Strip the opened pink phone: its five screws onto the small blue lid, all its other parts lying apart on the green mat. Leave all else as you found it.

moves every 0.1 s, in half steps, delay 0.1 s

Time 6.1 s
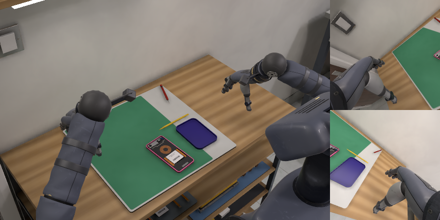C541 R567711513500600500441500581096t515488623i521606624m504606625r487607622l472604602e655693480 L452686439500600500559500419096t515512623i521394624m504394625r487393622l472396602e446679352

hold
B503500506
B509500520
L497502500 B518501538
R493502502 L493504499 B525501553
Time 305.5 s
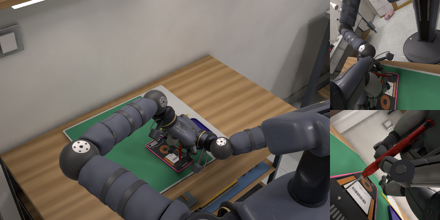C541 R506736496449564558435428522000t535565602i521542564m505540564r490538559l478538555e625707478 L518730464491599505402490515000t518463606i518443608m506455564r490457557l479458552e455669404

L502502501502498501500t500497498i501503498m500500501
L500502500502494501500r500500501l500501501
L498502499500492500500m500501502r500501501
L498502499500494500500i500503499
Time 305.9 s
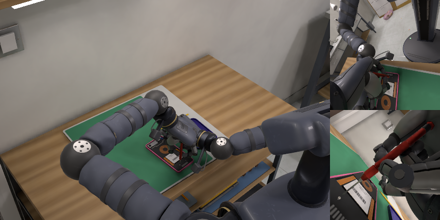C541 R506736496449564558435428522000t535565602i521542564m505540564r490538559l478538555e625707478 L518731464490599505402489514000t518464606i519443607m506455564r490457557l478459552e455670405

L500502500500494500500
hold
L500500500500496500500
hold
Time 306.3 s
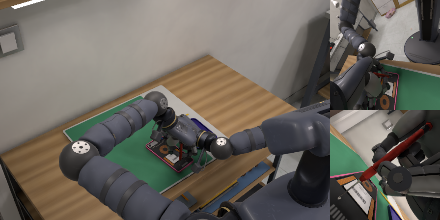C541 R507736496449564558435428522000t535565602i521542564m505540564r490538559l478538555e625707478 L518731464490599505401490511000t518464606i518443608m506456565r490458558l478459553e455670404

hold
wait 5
L500500500500498500500
hold
L500500500500498500500
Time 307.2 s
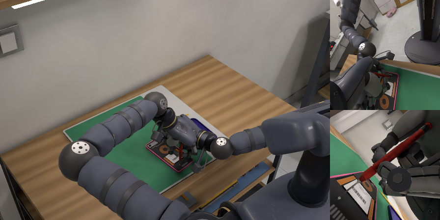C541 R507736496449564558435428522000t535565602i521542564m505540564r490538559l478538555e625707478 L518731464490599505401490509000t518464606i518443608m506456565r490458558l478459553e454670404

L502500501500498500500
L502500501500498500500
L500498500500498500500
L500498500
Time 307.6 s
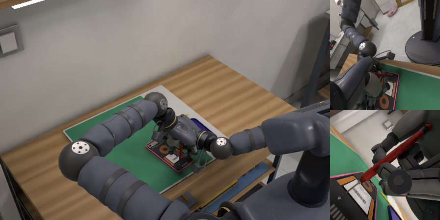C541 R506736496449564558435428522000t535565602i521542564m505540564r490538559l478538555e625707478 L518731464490599505401490507000t518464606i518443608m506456565r490458558l478459553e454670404

hold
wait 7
L500500500500498500500
hold
hold
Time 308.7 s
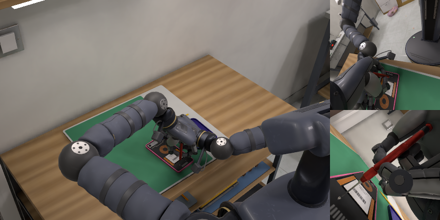C541 R506736496449564558435428522000t535565602i521542564m505540564r490538559l478538555e625707478 L518731464490599504401490506000t518464606i518443608m506456565r490458558l478459553e454670404

L501500498
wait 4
L500500500
hold
hold
L500500500500498500500
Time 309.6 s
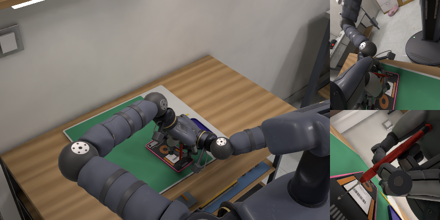C541 R506736496449564558435428522000t535565602i521542564m505540564r490538559l478538555e625707478 L518731464490599504401490506000t518464606i518443608m506456565r490458558l478459553e454670404

hold
hold
hold
L500500500500498500500
hold
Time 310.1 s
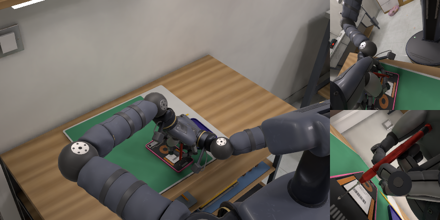C541 R506736496449564558435428522000t535565602i521542564m505540564r490538559l478538555e625707478 L518732464490599504401490505000t518464606i518443608m506456565r490458558l478459553e454670403

hold
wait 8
L498498499
L498498499500498500500
hold
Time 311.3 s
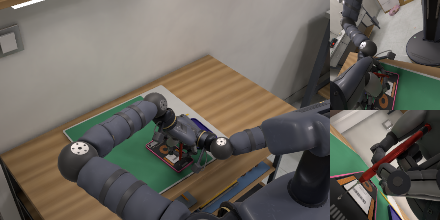C541 R506736496449564558435428522000t535565602i521542564m505540564r490538559l478538555e625707478 L518731464490599504401490504000t518464606i518443608m506456565r490458558l478459553e454670403

hold
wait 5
Lt499497498m500500501r500500501l501500501
hold
hold
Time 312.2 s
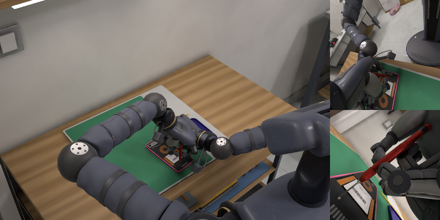C541 R506736496449564558435428522000t535565602i521542564m505540564r490538559l478538555e625707478 L518731464490599504401490503000t517464606i518443608m506456566r490458559l479459553e454670403

hold
hold
hold
L501500498500498500500
hold
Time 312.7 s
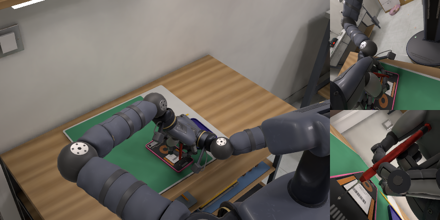C541 R506736496449564558435428522000t535565602i521542564m505540564r490538559l478538555e625707478 L518731464490599504401490503000t517464606i518443608m506456566r490458559l479459554e454670403

L500498500500498500500
L502498501500498500500
L502500501500498500500
hold
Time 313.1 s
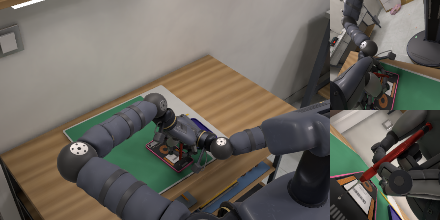C541 R506736496449564558435428522000t535565602i521542564m505540564r490538559l478538555e625707478 L518731464490599504401490502000t517464606i518443608m506456566r490458559l479459554e454669403

hold
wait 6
L500498500500498500500
hold
L500500497
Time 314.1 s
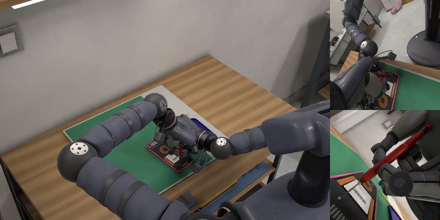C541 R506736496449564558435428522000t535565602i521542564m505540564r490538559l478538555e625707478 L518731464490599504401490501000t517464606i518443608m506456566r490458559l479459554e454669403

L500500497500498500500
hold
hold
L500500500
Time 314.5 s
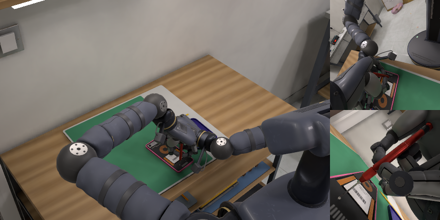C541 R506736496449564558435428522000t535565602i521542564m505540564r490538559l478538555e625707478 L518731464490599504401490500000t517464606i518443608m506456566r490458559l479459554e453669402

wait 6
L500500500500498500500
L500502500500496500500
Le500490497
L500500500500498500500
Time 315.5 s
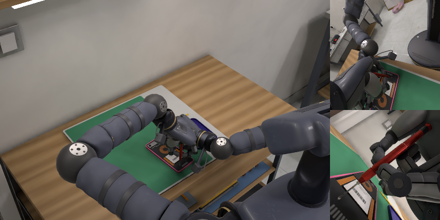C541 R506736496449564558435428522000t535565602i521542564m505540564r490538559l478538555e625707478 L518732464490599503401490498000t517464606i518443608m506456566r490458559l479459554e453669402

L500500500500498500500
hold
Lt501496498
hold
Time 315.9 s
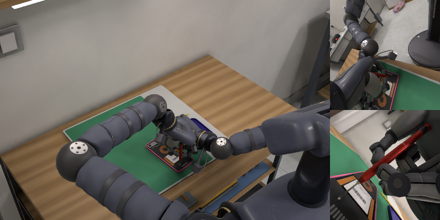C541 R506736496449564558435428522000t535565602i521542564m505540564r490538559l478538555e625707478 L518732464490599503401490497000t517464606i518443608m506456566r490458559l479459554e453668402

hold
hold
hold
L501500498500498500500
